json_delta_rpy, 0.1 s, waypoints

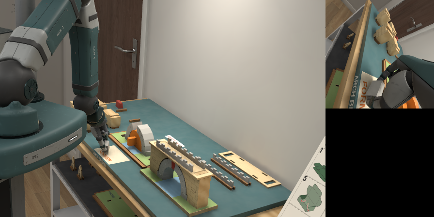R -4 476 46, 25 20 -95, -49 87 5, 22, tips 15 20 124, 15 72 126, 7 44 69. Base. Camera 830 -726 732, -43 83 -35, 87 48 7

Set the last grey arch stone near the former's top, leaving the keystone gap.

{"arm": {"position": {"x": 1.7, "y": -0.1, "z": 3.9}, "rotation": {"roll": 0.8, "pitch": 9.3, "yaw": -9.9}, "grip": 0.08, "thumb": {"thumb_x": 0.1, "thumb_y": 4.5, "thumb_z": -0.6}, "index": {"index_x": 0.1, "index_y": -4.6, "index_z": -1.1}, "middle": {"middle_x": 0.0, "middle_y": 0.0, "middle_z": 0.3}}}
